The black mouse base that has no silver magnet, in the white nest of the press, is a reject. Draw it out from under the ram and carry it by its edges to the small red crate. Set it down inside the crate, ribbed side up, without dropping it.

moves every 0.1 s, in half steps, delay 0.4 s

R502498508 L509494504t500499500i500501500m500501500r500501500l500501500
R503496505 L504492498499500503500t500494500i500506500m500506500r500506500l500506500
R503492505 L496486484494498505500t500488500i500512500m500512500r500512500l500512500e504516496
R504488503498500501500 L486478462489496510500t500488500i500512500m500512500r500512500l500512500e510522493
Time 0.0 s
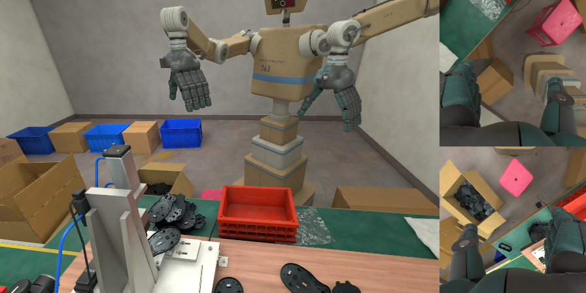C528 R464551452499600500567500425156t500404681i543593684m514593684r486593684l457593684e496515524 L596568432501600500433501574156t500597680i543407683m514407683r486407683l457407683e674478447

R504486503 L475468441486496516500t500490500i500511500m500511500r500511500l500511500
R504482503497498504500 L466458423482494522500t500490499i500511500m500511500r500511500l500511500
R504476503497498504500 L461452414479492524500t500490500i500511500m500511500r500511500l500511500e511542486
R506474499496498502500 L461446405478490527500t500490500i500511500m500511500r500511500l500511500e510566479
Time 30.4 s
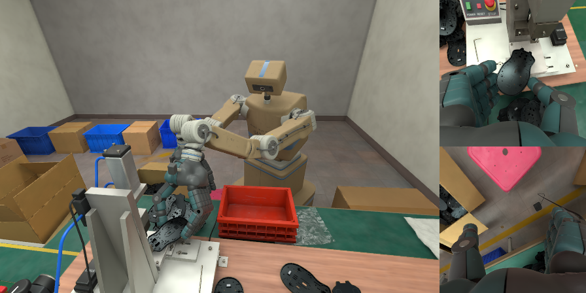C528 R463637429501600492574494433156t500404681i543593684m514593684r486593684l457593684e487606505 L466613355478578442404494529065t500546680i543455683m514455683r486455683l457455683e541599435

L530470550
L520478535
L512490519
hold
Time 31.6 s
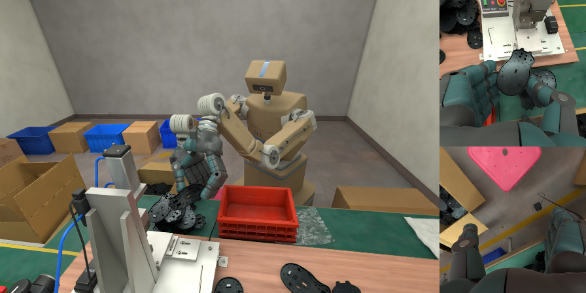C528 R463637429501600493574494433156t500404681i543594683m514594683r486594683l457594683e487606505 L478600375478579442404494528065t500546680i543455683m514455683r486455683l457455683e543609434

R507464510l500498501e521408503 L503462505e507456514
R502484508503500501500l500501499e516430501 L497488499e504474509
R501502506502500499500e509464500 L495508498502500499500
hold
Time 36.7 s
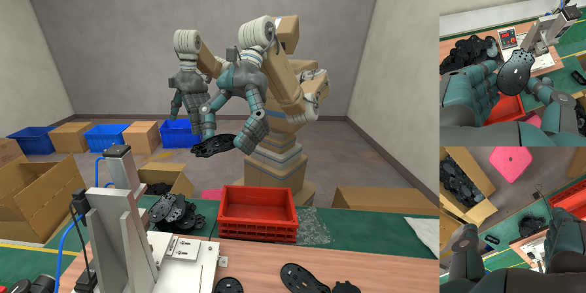C528 R467565434489599488573500432156t500404681i543593684m514593684r486593684l457593684e502533515 L503550360468578446411493544065t500546680i543455683m514455683r486455683l457455683e572558429

R512432519496500502500e515430508 L500454504e495444512
R512434519496500502500e515432508 L500454504e495444512
R509444518497500504500e513440507 L500458504e496448511
R508456516e507456505 L500466504e498454510
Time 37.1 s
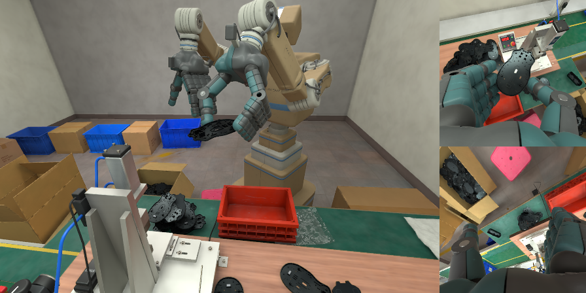C528 R469551435487598487573501432156t500404681i543593684m514593684r486593684l457593684e504520517 L503541360468578447411493544065t500546680i543455683m514455683r486455683l457455683e572547431

R507470514e506466504 L502478504500500500500e495466507
R505484513 L502488504
R505496513
R505496513498500501500
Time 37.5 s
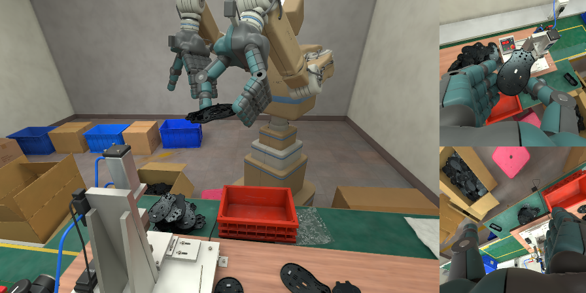C528 R470537436485598485573501432156t500404681i543593684m514593684r486593684l457593684e506508518 L503532360468578447411494544065t500546680i543455683m514455683r486455683l457455683e573536433

L500490504
hold
hold
L506508508504500498500
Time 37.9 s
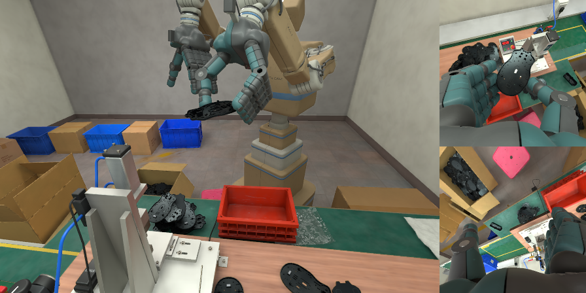C528 R470534436485598485573501432156t500404681i543593684m514593684r486593684l457593684e507503519 L503531360468579447411494544065t500546680i543455683m514455683r486455683l457455683e573533434

L511526512508500494500
L517548521513502491500
L522562527518502491500
L528574529520500490500
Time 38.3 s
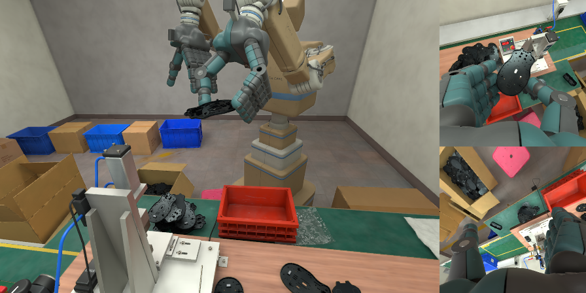C528 R470534437484598484573501432156t500404681i543593684m514593684r486593684l457593684e505505519 L503531360468579447411494544065t500546680i543455683m514455683r486455683l457455683e573533434

L529582530522500487500
L528588533524500486500
R505500513 L528590533524500486500
L529592535526502485500
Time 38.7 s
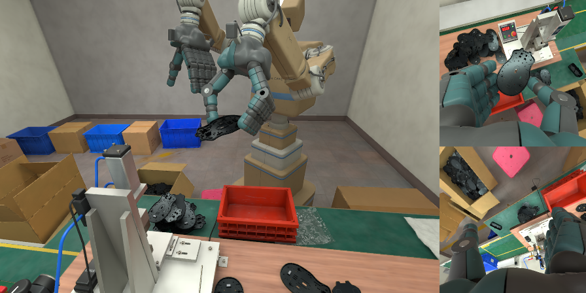C528 R470534437484598484573501432156t500404681i543593684m514593684r486593684l457593684e506505519 L507543364473586456410494544065t500546680i543455683m514455683r486455683l457455683e575537433

L530592534526502485500
L530590532524500486500
L528586533522500487500
L526578529521502487500
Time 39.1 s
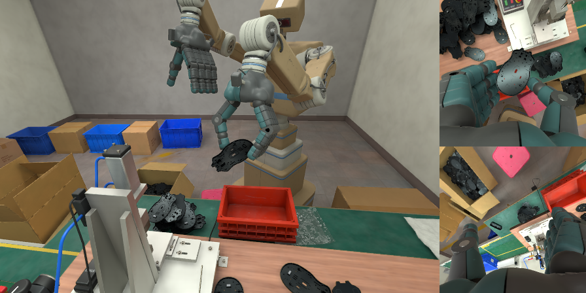C528 R470534437484598484573501432156t500404681i543593684m514593684r486593684l457593684e505505519 L513564371483595473410496544065t500546680i543455683m514455683r486455683l457455683e578546433

L524570526519502488500
L518552522516500492500
L513530516511500495500
L507512510
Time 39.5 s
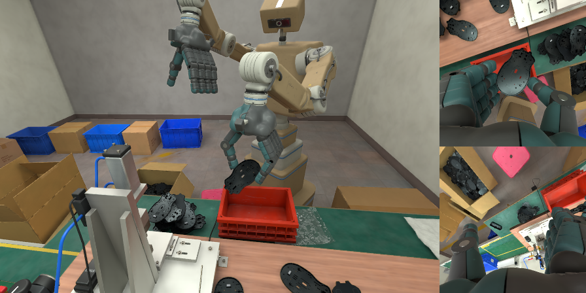C528 R470534437484598484573501432156t500404681i543593684m514593684r486593684l457593684e505505519 L519585377493599491410498544065t500546680i543455683m514455683r486455683l457455683e580554434

hold
hold
hold
hold
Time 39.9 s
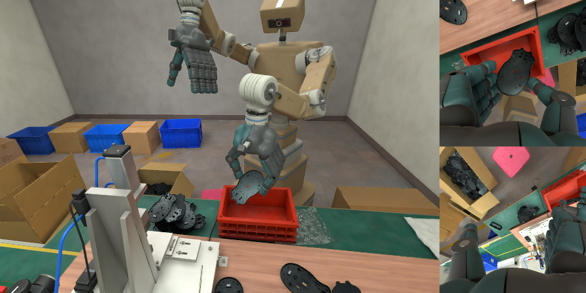C528 R470534437484598484573501432156t500404681i543593684m514593684r486593684l457593684e505505519 L523596381499600501410498544065t500546680i543455683m514455683r486455683l457455683e580557435

L509516504500498500500
L515538504
L513560503500498500500
L504570504
L501568506
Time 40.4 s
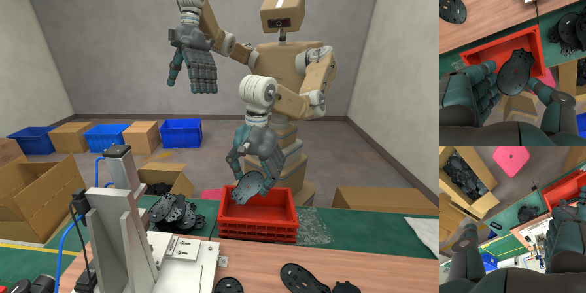C528 R470534437484598484573501432156t500404681i543593684m514593684r486593684l457593684e505505519 L523596381499600501410498544065t500546680i543455683m514455683r486455683l457455683e580558435

L502556504
L502540504
L502528504
L503518505
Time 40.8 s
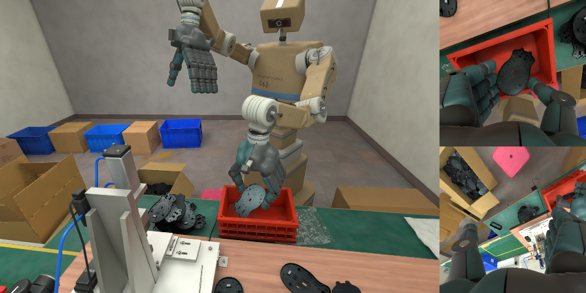C528 R470534437484598484573501432156t500404681i543593684m514593684r486593684l457593684e505505519 L525611381499600502410499543065t500546680i543455683m514455683r486455683l457455683e583565437

L503514505
L503512505
L503514505
L503514505
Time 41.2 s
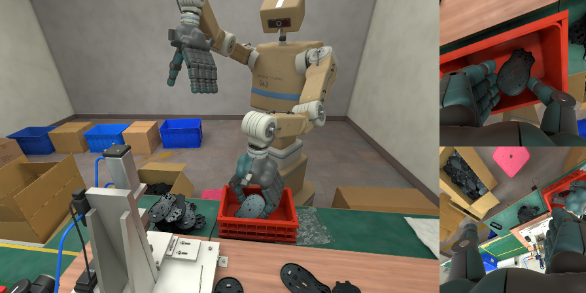C528 R470534437484597484573501432156t500404681i543593684m514593684r486593684l457593684e505505519 L525621381499600501410499543065t500546680i543455683m514455683r486455683l457455683e583568439

L503514505
L503514505
L503516505
L503516505
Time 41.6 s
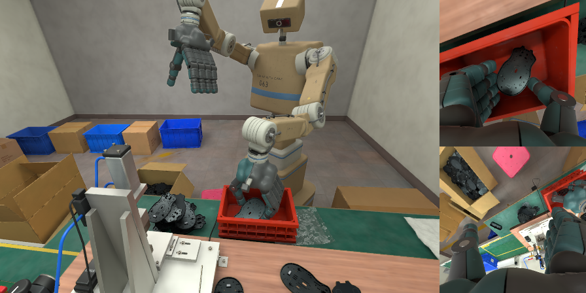C528 R470534437484598484573501432156t500404681i543593684m514593684r486593684l457593684e505505519 L525625381499600501410499543065t500546680i543455683m514455683r486455683l457455683e584570440

L504514507t500485498i500508499m500510498r500508499l500508499
L503512505t500489499m500507499
L503512505t500493500i500505500m500506499r500505500l500505500
Lt500495500i500503500m500504499r500503500l500503500
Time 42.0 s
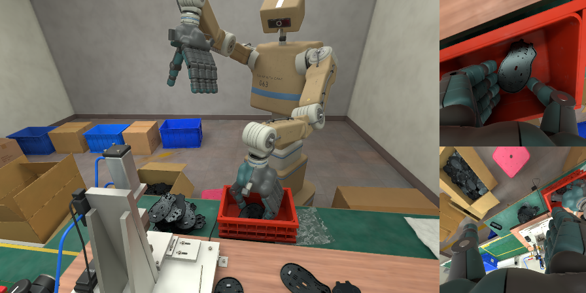C528 R470534437484598484573501432156t500404681i543593684m514593684r486593684l457593684e505505519 L525629381499600501410498543060t500543679i543457683m514457683r486457683l457457683e584572440

Lt500496500i500502500r500502500l500502500
L500502504t500497500i500501500m500502500r500501500l500501500
Lt500498500m500501500
Lr500500501l500500501
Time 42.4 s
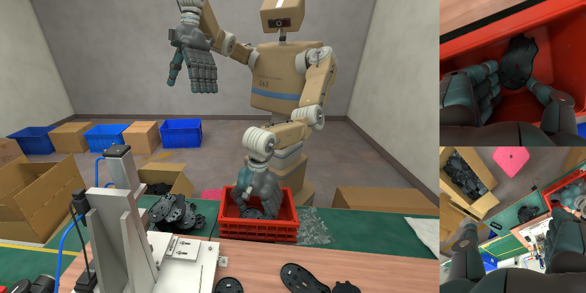C528 R470533437484597484573501432156t500404681i543593684m514593684r486593684l457593684e505505519 L525632382499600501410499543059t500544680i543459683m514459683r486459683l457459683e584573441

Lt500498500
Li500501500
Lt500497500r500501500l500501500
hold
